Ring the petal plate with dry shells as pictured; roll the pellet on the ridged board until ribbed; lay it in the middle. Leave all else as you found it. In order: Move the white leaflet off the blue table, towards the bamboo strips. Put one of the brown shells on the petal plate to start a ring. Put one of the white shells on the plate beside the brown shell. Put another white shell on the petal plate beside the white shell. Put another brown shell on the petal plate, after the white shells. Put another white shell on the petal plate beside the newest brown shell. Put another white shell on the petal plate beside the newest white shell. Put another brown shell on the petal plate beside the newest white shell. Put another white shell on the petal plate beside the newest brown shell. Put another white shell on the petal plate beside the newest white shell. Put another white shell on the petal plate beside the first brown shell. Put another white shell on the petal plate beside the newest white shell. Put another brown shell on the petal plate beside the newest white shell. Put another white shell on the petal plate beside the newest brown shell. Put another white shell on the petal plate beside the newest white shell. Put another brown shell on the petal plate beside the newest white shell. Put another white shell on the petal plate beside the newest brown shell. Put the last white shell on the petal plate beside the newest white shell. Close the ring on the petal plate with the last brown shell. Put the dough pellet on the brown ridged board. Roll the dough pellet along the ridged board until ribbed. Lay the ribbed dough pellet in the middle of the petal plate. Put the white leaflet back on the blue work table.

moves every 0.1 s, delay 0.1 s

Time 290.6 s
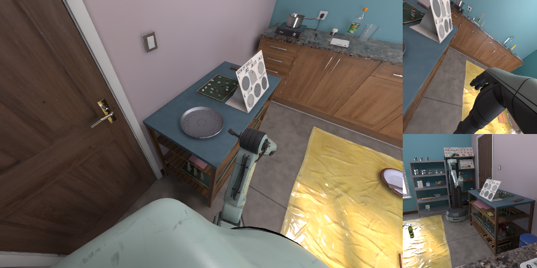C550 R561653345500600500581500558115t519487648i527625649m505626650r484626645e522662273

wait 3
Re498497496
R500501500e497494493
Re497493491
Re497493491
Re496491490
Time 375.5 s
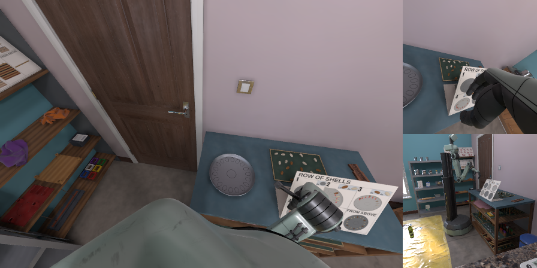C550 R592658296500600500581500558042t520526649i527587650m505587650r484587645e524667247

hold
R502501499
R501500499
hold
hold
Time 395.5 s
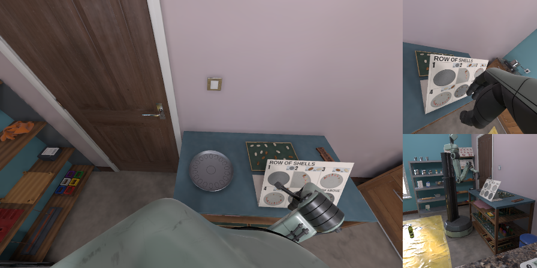C550 R592658296500600500581500558042t520526649i527587650m505587650r484587645e524667247

B500500545
B500500536
B500500522
R501500499 B499500510
B494500508
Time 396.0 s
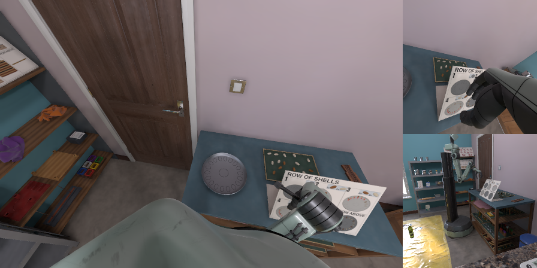C550 R592658296500600500581500558042t520526649i527587650m505587650r484587645e524667247

R501500499 B489500513
B490500513
B495500504
B497500488
B496500472
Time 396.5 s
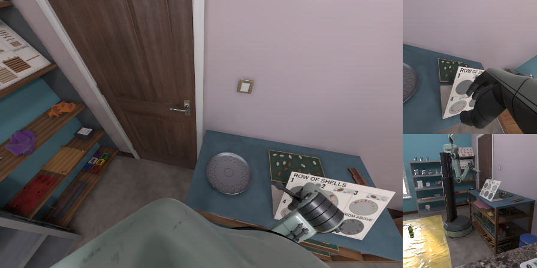C550 R592658296500600500581500558042t520526649i527587650m505587650r484587645e524667247

R503501500 B495500459
B494500454
B494500457
B495500467
B497500482
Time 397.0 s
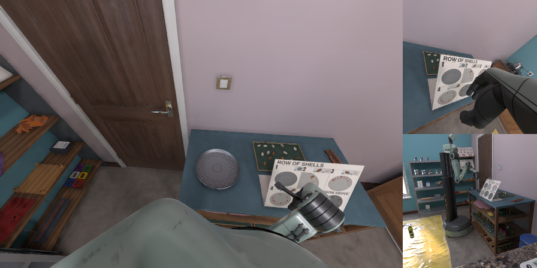C550 R592658296500600500581500558042t520526649i527587650m505587650r484587645e524667247

B500500490
B501500484
B501500473
B501500470
B501500477
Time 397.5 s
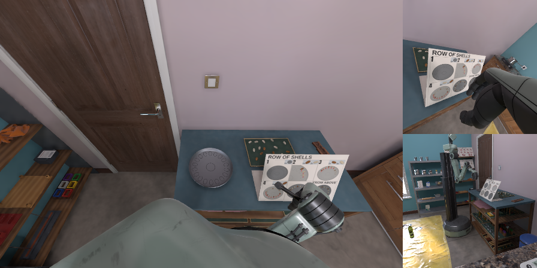C550 R592658296500600500581500558042t520526649i527587650m505587650r484587645e524667247

hold
hold
R499500501
hold
hold
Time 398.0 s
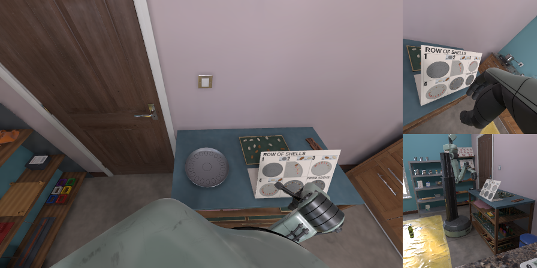C550 R592658296500600500581500558042t520526649i527587650m505587650r484587645e524667247

hold
hold
hold
B503500495
B510500484
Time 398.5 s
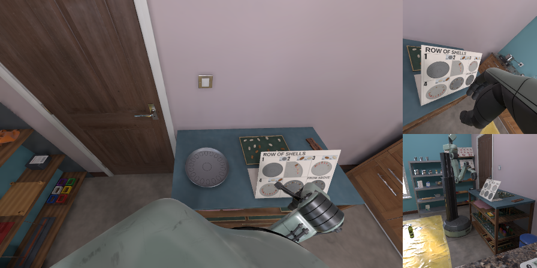C550 R593658296500600500581500558042t520526649i527587650m505587650r484587645e524667247

B515500477
B513500480
B506500493
B506500508
B510500520
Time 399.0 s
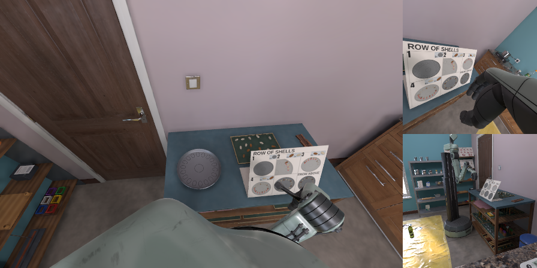C550 R592659296500600500581500558042t520526649i527587650m505587650r484587645e523667247

B512500523
B508500515
B503500510
B500500517
B499500532
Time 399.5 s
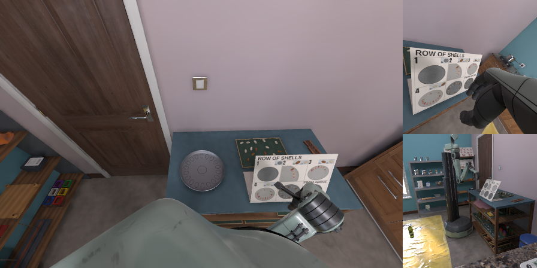C550 R592659296500600500581500558042t520526649i527587650m505587650r484587645e523667247

R497499500 B499500544
B500500549
B501500549
B500500543
R499499499 B500500532
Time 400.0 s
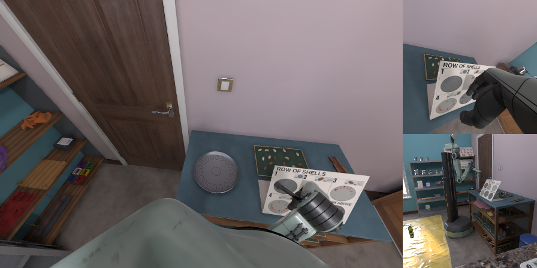C550 R592659296500600500581500558042t520526649i527587650m505587650r484587645e523667246

B500500516
R501500499 B497500508
B492500510
B489500515
B492500511
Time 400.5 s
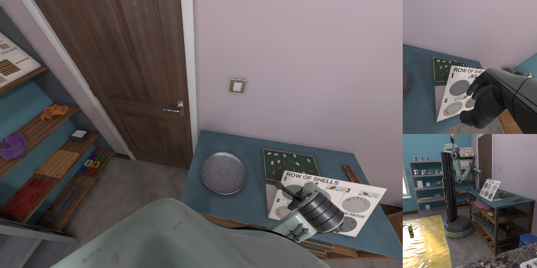C550 R592659296500600500581500558042t520526649i527587650m505587650r484587645e523667247

B496500498
B497500481
B496500466
R502500498 B494500456
B493500454
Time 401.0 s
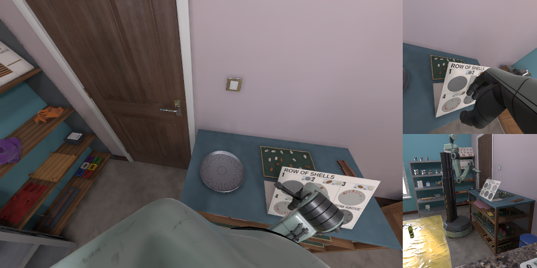C550 R592659295500600500581500558042t520526649i527587650m505587650r484587645e523667246

B494500460
R499500501 B496500472
B499500487
R501501503 B500500490
B501500480
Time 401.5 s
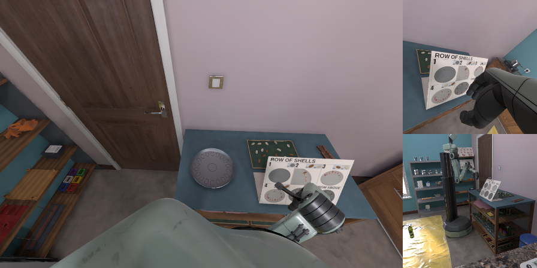C550 R592659296500600500581500558042t520526649i527587650m505587650r484587645e523667246

B502500470
B501500472
R501500499 B500500483
hold
R498500501
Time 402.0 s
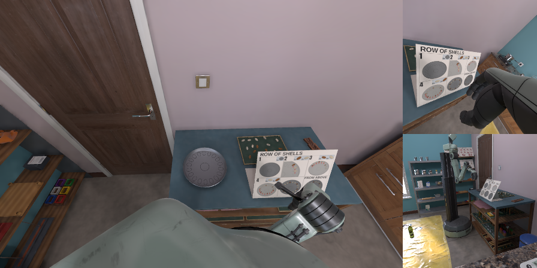C550 R592658296500600500581500558042t520526649i527587650m505587650r484587645e523667247

hold
R500500500
hold
hold
hold
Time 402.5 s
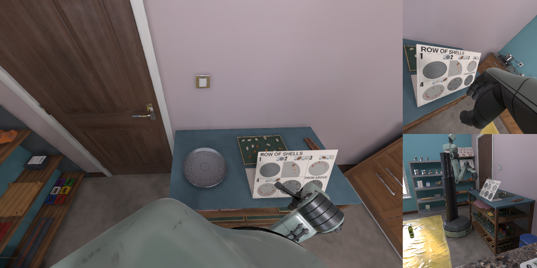C550 R592658296500600500581500558042t520526649i527587650m505587650r484587645e523667247

hold
B504500500
B514500499
B523500499
B523500499
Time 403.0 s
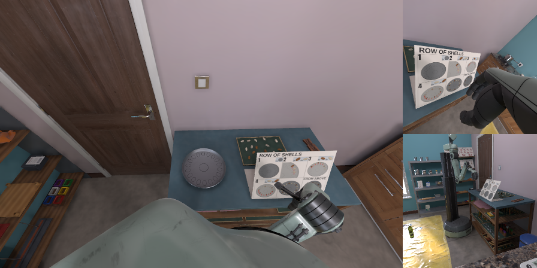C550 R593658296500600500581500558042t520526649i527587650m505587650r484587645e524667247

B513500500
B503500506
B500500519
R495497497 B499500534
B499500545
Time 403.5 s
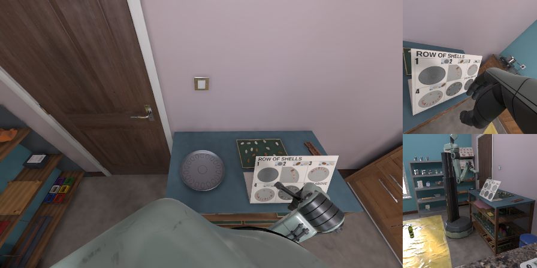C550 R593658296500600500581500558042t520526649i527587650m505587650r484587645e525667248

R503502504 B500500550
R501501502 B501500550
B500500544
B500500534
B500500520
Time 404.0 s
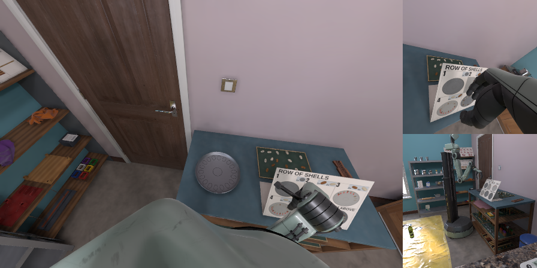C550 R592658296500600500581500558042t520526649i527587650m505587650r484587645e524667247

B498500503
R502501499 B492500488
B486500478
B486500478
B493500487
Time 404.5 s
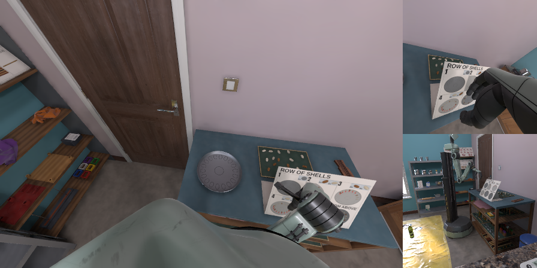C550 R593658296500600500581500558042t520526649i527587650m505587650r484587645e525667248

B498500488
B498500477
B497500464
R500499497 B496500456
B496500456
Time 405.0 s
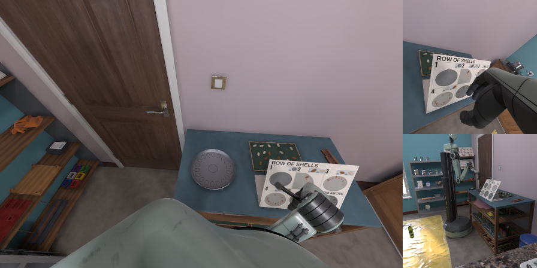C550 R592659296500600500581500558042t520526649i527587650m505587650r484587645e523667248

R499499499 B496500464
B498500479
B501500490
R500500502 B507500487
B513500477
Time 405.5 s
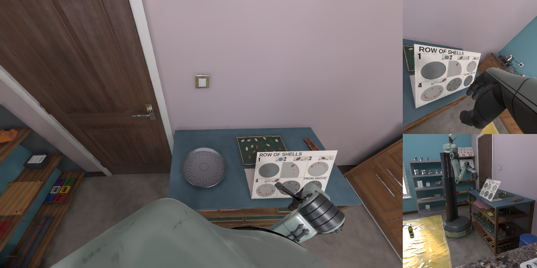C550 R593658296500600500581500558042t520526649i527587650m505587650r484587645e524667247

B515500474
B510500483
B506500498
B507500513
B511500522
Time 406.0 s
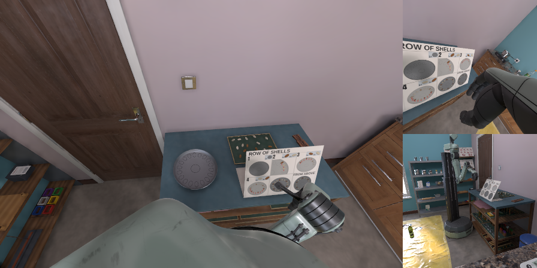C550 R592658296500600500581500558042t520526649i527587650m505587650r484587645e524667247

B510500521
R503502502 B506500512
hold
hold
hold
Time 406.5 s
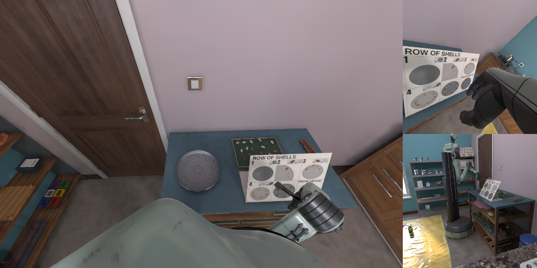C550 R592658296500600500581500558042t520526649i527587650m505587650r484587645e523667247

hold
hold
B500500501
B500500509
B500500523
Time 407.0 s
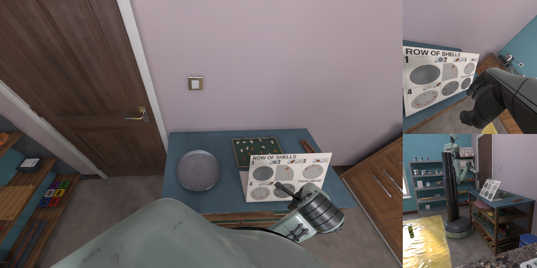C550 R592658296500600500581500558042t520526649i527587650m505587650r484587645e523667247

B501500537
R499500502 B501500546
B501500549
B501500547
B501500540
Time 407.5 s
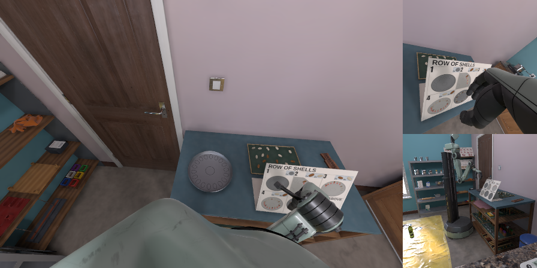C550 R592658296500600500581500558042t520526649i527587650m505587650r484587645e523667246

B500500527
R501500499 B499500512
B496500507
B491500512
B489500515
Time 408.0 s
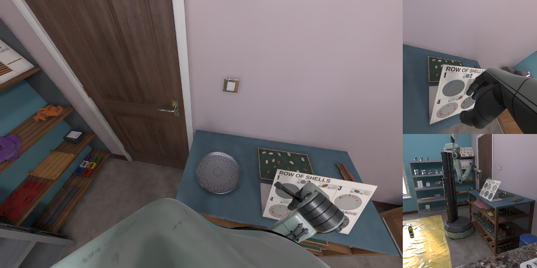C550 R592659296500600500581500558042t520526649i527587650m505587650r484587645e523667246

R498499499
B498500493
B498500477
B496500463
R500500498 B495500454
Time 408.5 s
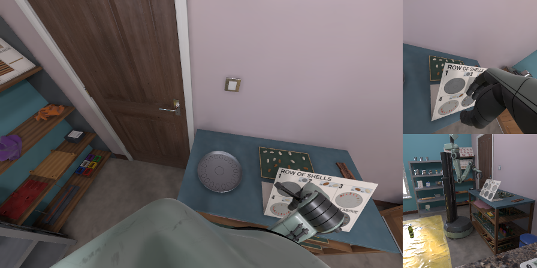C550 R592659295500600500581500558042t520526649i527587650m505587650r484587645e522667246

R498498497 B494500449
B494500450
B495500456
B497500467
B498500481
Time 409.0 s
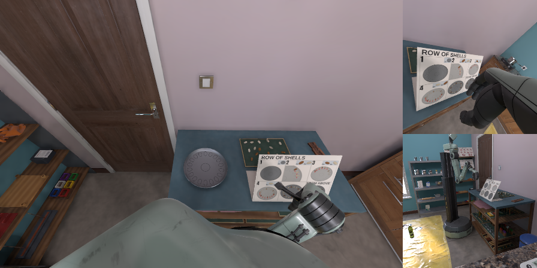C550 R592658296500600500581500558042t520526649i527587650m505587650r484587645e523667247

B501500490
R498500501 B507500487
B513500477
R503501501 B515500474
B510500482
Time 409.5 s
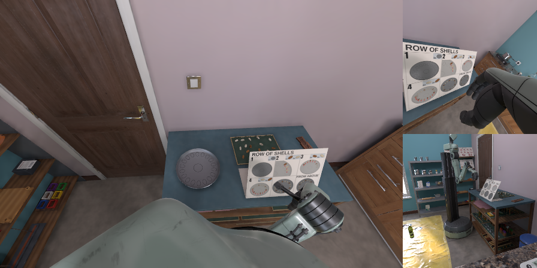C550 R592658295500600500581500558042t520526649i527587650m505587650r484587645e522667246

R500500500 B506500497
B508500513
B511500522
B511500521
B506500512
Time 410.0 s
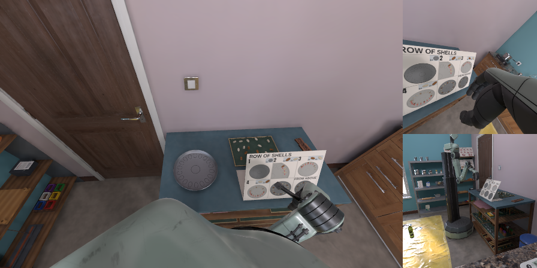C550 R592658296500600500581500558042t520526649i527587650m505587650r484587645e524667247

B501500512
B499500522
B500500536
B500500546
R502502504 B500500551
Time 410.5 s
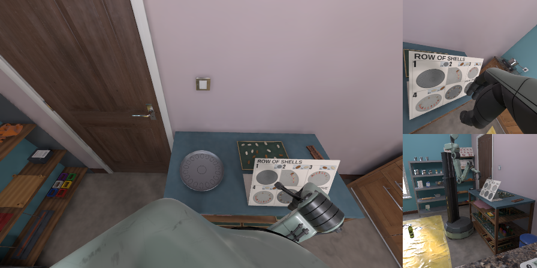C550 R592658296500600500581500558042t520526649i527587650m505587650r484587645e524667247

B500500550
B500500545
B500500534
B500500521
R501500499
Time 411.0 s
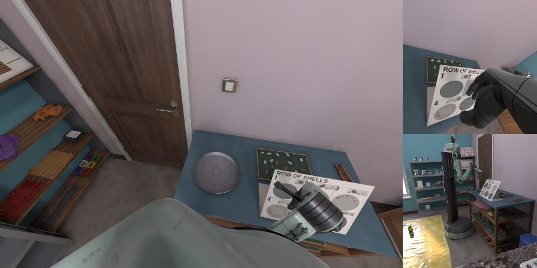C550 R592658296500600500581500558042t520526649i527587650m505587650r484587645e524667247

R502500499
R501500499
hold
hold
hold
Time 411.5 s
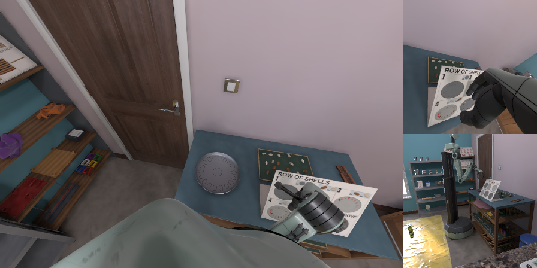C550 R592658296500600500581500558042t520526649i527587650m505587650r484587645e524667247

hold
B499500502
B494500511
B489500520
B489500520
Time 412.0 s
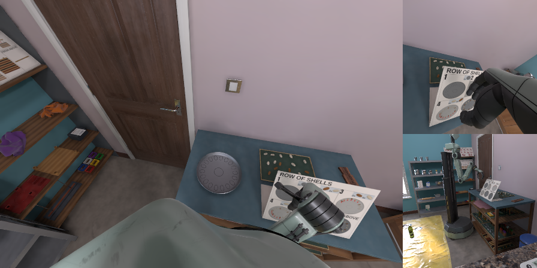C550 R592658296500600500581500558042t520526649i527587650m505587650r484587645e524667247

hold
B498500495
B498500479
R503501500 B497500464
B495500454
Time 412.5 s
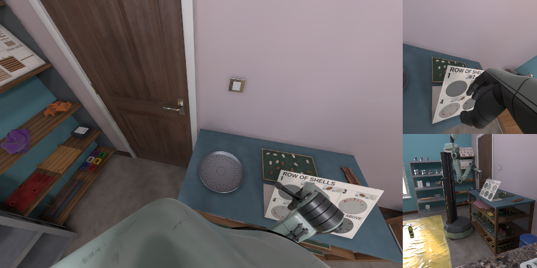C550 R592659296500600500581500558042t520526649i527587650m505587650r484587645e523667246

B494500448
R499499498 B494500446
B495500449
B496500457
B497500468
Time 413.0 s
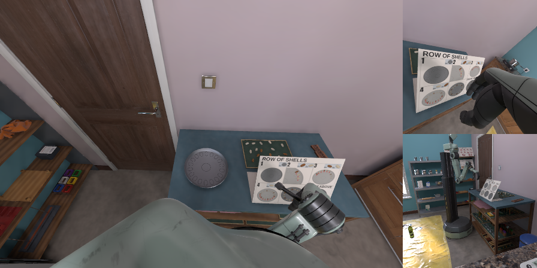C550 R592658295500600500581500558042t520526649i527587650m505587650r484587645e523667247

R499500501 B498500481
B501500491
R499500502 B507500488
B513500478
R503501501 B514500474
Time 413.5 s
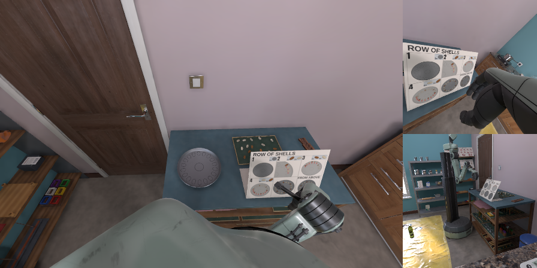C550 R592658296500600500581500558042t520526649i527587650m505587650r484587645e523667246

B510500482
B506500498
B507500513
B511500522
R500501502 B511500520
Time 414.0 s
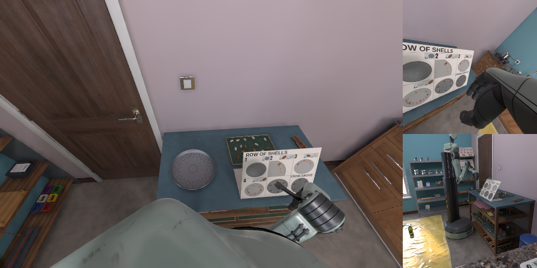C550 R593658296500600500581500558042t520526649i527587650m505587650r484587645e525667248

B506500512
B501500512
B499500523
R496498498 B499500537
R499500502 B500500546
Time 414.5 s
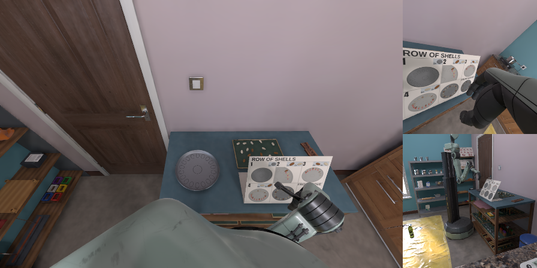C550 R592658296500600500581500558042t520526649i527587650m505587650r484587645e525667247

B500500551
B500500550
B500500544
B500500533
B500500520
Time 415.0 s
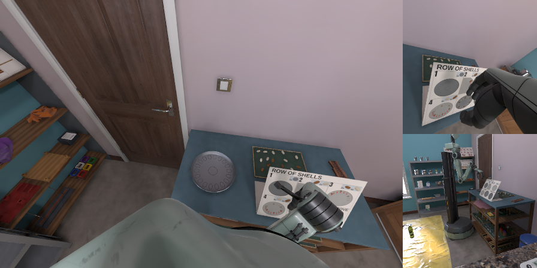C550 R592658296500600500581500558042t520526649i527587650m505587650r484587645e524667247

B498500504
R502501499 B492500488
B487500478
B487500478
B492500488
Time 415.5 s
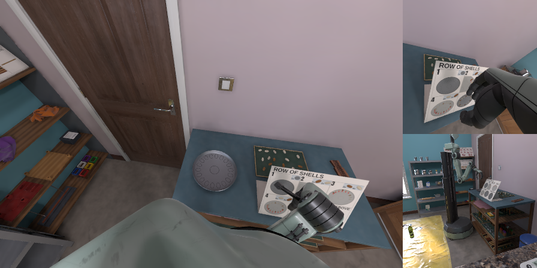C550 R592658296500600500581500558042t520526649i527587650m505587650r484587645e524667247

hold
hold
hold
hold
R498498498
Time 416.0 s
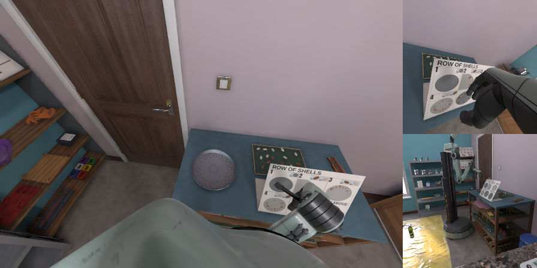C550 R592659296500600500581500558042t520526649i527587650m505587650r484587645e523667246

hold
hold
hold
B500500496
B499500484
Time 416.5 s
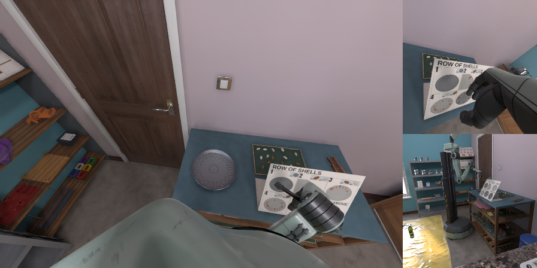C550 R592658296500600500581500558042t520526649i527587650m505587650r484587645e523667247

B498500469
B497500458
R501500499 B497500454
B497500458
B498500469
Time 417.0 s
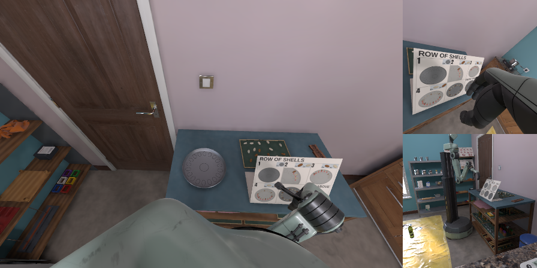C550 R592658296500600500581500558042t520526649i527587650m505587650r484587645e523667247

B499500484
B503500490
B509500484
B514500475
B513500475
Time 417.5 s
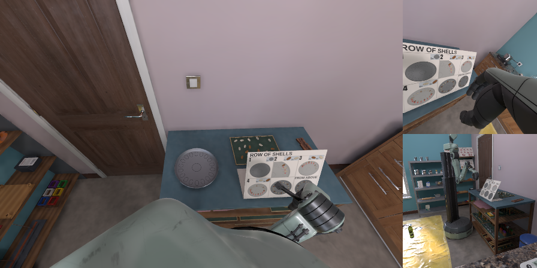C550 R593658296500600500581500558042t520526649i527587650m505587650r484587645e524667247

B508500486
B505500503
R496498499 B508500517
B512500522
B510500517
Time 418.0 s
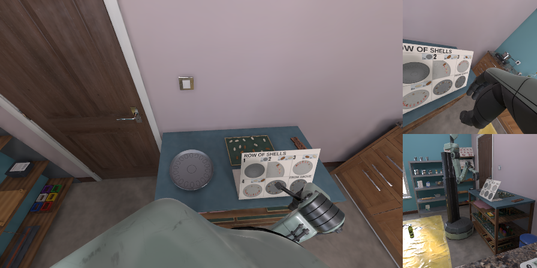C550 R593658296500600500581500558042t520526649i527587650m505587650r484587645e525667247

B504500510
B500500514
B499500527
R496498499 B499500540
B500500548
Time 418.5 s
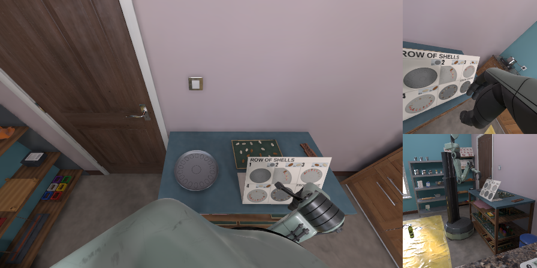C550 R592658296500600500581500558042t520526649i527587650m505587650r484587645e524667248

R502502503 B501500550
B500500548
B500500540
B500500528
B500500513
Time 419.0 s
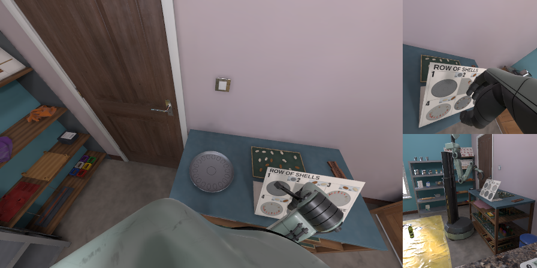C550 R592658296500600500581500558042t520526649i527587650m505587650r484587645e524667247

R502500500 B496500496
R502500499 B489500483
B485500477
B488500482
B495500489
